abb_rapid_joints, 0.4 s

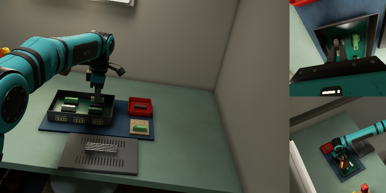R joints 29 25 77 0 78 -106, 795 -409 65, 0 0 -100, -97 23 0, 11. Camera -189 -276 653, 83 -27 -49, -24 -96 12
MoveAbsJ [29.2,24.9,76.8,0.0,78.3,-105.9], vmax, fine, tool0;
g_MoveTo 10.8;

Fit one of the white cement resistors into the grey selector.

MoveAbsJ [29.2,25.1,78.2,0.0,76.6,-105.9], vmax, fine, tool0;
g_MoveTo 0.0;
